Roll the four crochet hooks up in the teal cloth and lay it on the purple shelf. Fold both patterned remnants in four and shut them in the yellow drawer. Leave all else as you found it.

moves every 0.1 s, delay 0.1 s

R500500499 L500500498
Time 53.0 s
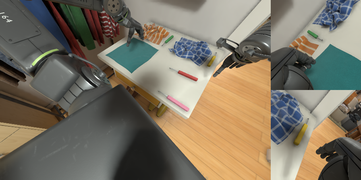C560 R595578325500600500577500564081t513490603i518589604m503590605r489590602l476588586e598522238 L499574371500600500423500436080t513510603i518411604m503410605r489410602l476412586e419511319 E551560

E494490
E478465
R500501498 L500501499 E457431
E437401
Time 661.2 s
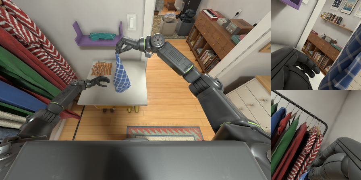C558 R476575360425565491435428523000t511537605i518543606m504542607r490538602l477540592e575583309 L447638355591533473468510406034t513483604i517437605m503435605r489436602l477434592e401603275 E500557

L513491503505515509500m500501500
L514491502505515509500i500499500
L513491502506515509500
L513491502506515509500
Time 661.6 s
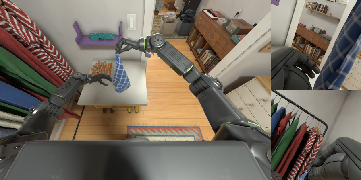C558 R476575360425565491435428523000t511537605i518543606m504542607r490538602l477540592e575583309 L451635356579545459449512415036t513485604i517436605m503437605r489436602l477434592e405598284 E500557

L514492502505515509500
L514493501505513508500
L514499497503509506500e504490513
L513505493e500495504
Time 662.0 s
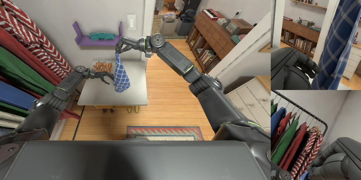C558 R476575360425565490435428523000t511537605i518543606m504542607r490538602l477540592e575583308 L455633356567555450435511425036t513485604i517437605m503437605r489436602l477434592e407595290 E500557

L513509490
L513510489
L512509490
L509507492
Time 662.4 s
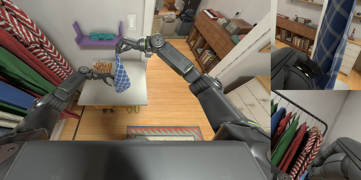C558 R476575360425565491435428523000t511537605i518543606m504542607r490538602l477540592e575583309 L459636354566556449434510426036t513485604i517437605m503437605r489436602l477434592e407595289 E500557

L506504495
hold
hold
hold
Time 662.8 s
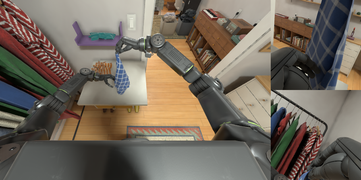C558 R476575360425565490435428523000t511537605i518543606m504542607r490538602l477540592e575583309 L461637352566556449434510426036t513485604i517437605m503437605r489436602l477434592e407597287 E500557

hold
hold
hold
Lt500498500i500502500m500502500r500502500l500502500
Lt500495500i500504500m500505500r500505500l500505500
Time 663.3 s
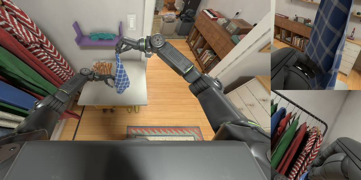C558 R476575360425565490435428523000t511537605i518543606m504542607r490538602l477540592e575583309 L461637352566555449434510425036t513485604i517437605m503437605r489436602l477434592e407597287 E500557

Li500504500l500505500
Li500504500m500505500r500505500l500505500
Lt500497500i500504500m500505500r500505500l500505500
Li500504500m500505500r500505500l500505500
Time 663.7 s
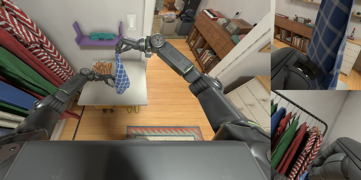C558 R476575360425565490435428523000t511537605i518543606m504542607r490538602l477540592e575583309 L461637352566555449434510425027t513481604i517441605m503442605r489441602l477440592e407597287 E500557

Lt500497500i500504500m500505500r500505500l500505500
Lt500497500i500504500m500505500r500505500l500505500
Lt500497500i500504500m500505500r500505500l500505500
Lt500496500i500504500m500505500r500505500l500505500
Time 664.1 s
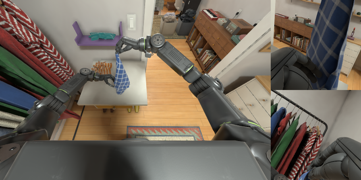C558 R476575360425565490435428523000t511537605i518543606m504542607r490538602l477540592e575583309 L461637352566555449434510425017t513477604i517446605m503449605r489448602l477447592e407597287 E500557

Li500504500m500505500r500505500l500505500
Lt500496500i500504500m500505500r500505500l500505500
Lt500496500i500504500m500505500r500505500l500505500
Lt500496500i500505500m500505500r500505500l501506500
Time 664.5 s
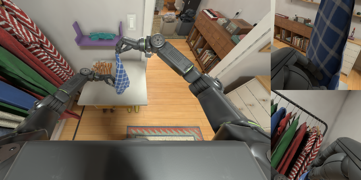C558 R476575360425565490435428523000t511537605i518543606m504542607r490538602l477540592e575583309 L461637352566555449434510425009t513474604i517451605m503454605r489453602l476452592e407597287 E500557

Lt500496500i500505500m500505500r500505500l501506500
Lt500496500i500505500m500505500r500505500l501505500
Lt499496501i500505500r500504500
Lt499496500i500505499
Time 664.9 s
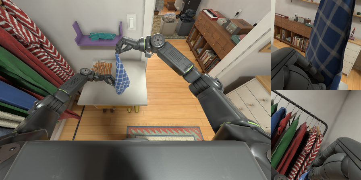C558 R476575360425565490435428523000t511537605i518543606m504542607r490538602l477540592e575583309 L461637352566555449434510425000t513469604i517456606m503460606r489459602l477459592e407597287 E500557

Lt500495500i500505499
Lt500493500
Lt500493499
Lt500492498i500501499m500502499
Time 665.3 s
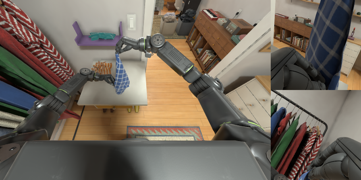C558 R476575360425565490435428523000t511537605i518543606m504542607r490538602l477540592e575583309 L461637352566555449434510425000t512467606i518459605m503461606r489462602l477460592e407597287 E500557

Lt501489496i499505498m501503498
Lt501486495i499508497m501504498
Lt501485495i499510497m501505498
Lt501485495
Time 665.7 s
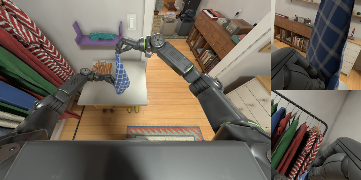C558 R476575360425565490435428523000t511537605i518543606m504542607r490538602l477540592e575583309 L461637352566555449434510425000t513464605i518457606m504461606r489462602l477460592e407597287 E500557

Lm500505497
hold
Li498509496
Lt502485495
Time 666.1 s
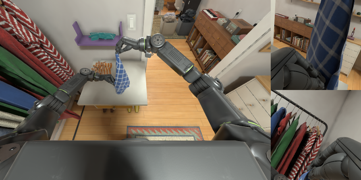C558 R476575360425565490435428523000t511537605i518543606m504542607r490538602l477540592e575583309 L461637352566555449434510425000t512463605i519459605m503462606r489462602l477460592e407597287 E500557

hold
hold
hold
hold
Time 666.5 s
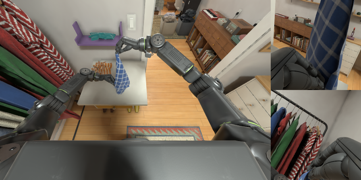C558 R476575360425565490435428523000t511537605i518543606m504542607r490538602l477540592e575583309 L461637352566555449434510425000t511462605i517458606m502462605r489462602l477460592e407597287 E500557

hold
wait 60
L499500499500498499500t502488496i500508497m501502499r500498500l499498500
L496500499499495498500t502500499i501498500m500492500r499490501l497490501
L493500499498491497500t501515500i501483501m499481500r499482501l498481501
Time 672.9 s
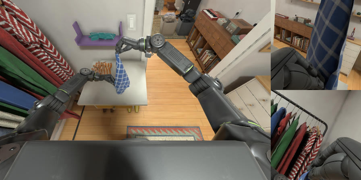C558 R476575360425565490435428523000t511537605i518543606m504542607r490538602l477540592e575583308 L461637352566555450435510425000t511462605i518457606m503461606r489461602l477460592e406597287 E500557

L491499498497487497500t501519500i500479501m500478500r500478500l500477500
L490499498496486497500t500520499i499484499m501486499l502484499
L489499498496485496500t500513499m501491499r501491499l502493499
L491499497497485496500i499498499m501496500l501497499
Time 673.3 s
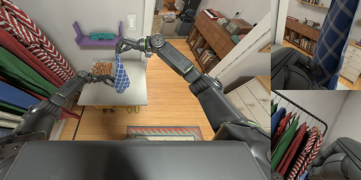C558 R476575360425565490435428523000t511537605i518543606m504542607r490538602l477540592e575583309 L457636353575551458447509416029t513481605i518438606m503440605r489438603l476436592e401598280 E500557

L494500495497484497500
L500501492498484499500t500501500i500499500r500499500
L505501490498485499500
L509502489499486500500e485497480
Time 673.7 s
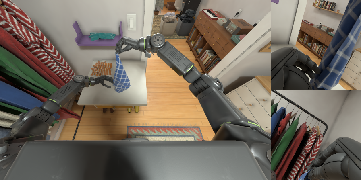C558 R476575360425565490435428523000t511537605i518543606m504542607r490538602l477540592e575583309 L455636352583547470462508408036t513485604i518437605m503437605r489436602l477435592e397599274 E500557

L511502490499488500500
L514502493
L516502496
L517502498
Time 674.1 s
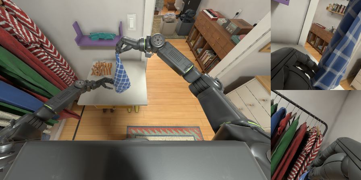C558 R476575360425565490435428523000t511537605i518543606m504542607r490538602l477540592e575583309 L460637349586547482476507403036t513485604i518436605m504437605r489436602l477434592e393599267 E500557

L517503499
L514502499
L511502499
L507501499
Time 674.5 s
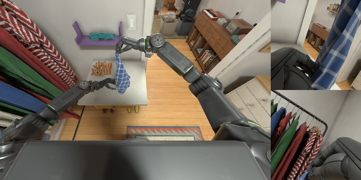C558 R476575360425565490435428523000t511537605i518543606m504542607r490538602l477540592e575583309 L464637349586547482476507403036t513485604i518436605m504437605r489436602l477434592e394600268 E500557

hold
hold
hold
hold
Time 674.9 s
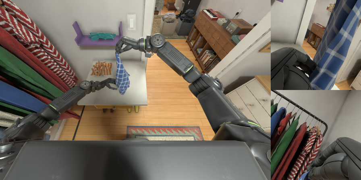C558 R476575360425565491435428523000t511537605i518543606m504542607r490538602l477540592e575583309 L466637349587547482476507403036t513485604i518436605m504437605r489436602l477434592e395600269 E500557

hold
hold
hold
hold
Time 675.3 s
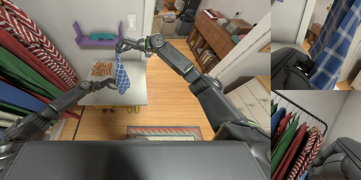C558 R476575360425565490435428523000t511537605i518543606m504542607r490538602l477540592e575583309 L466637349587547482476507403036t513485604i518436605m504437605r489436602l477434592e395600269 E500557

hold
hold
hold
hold
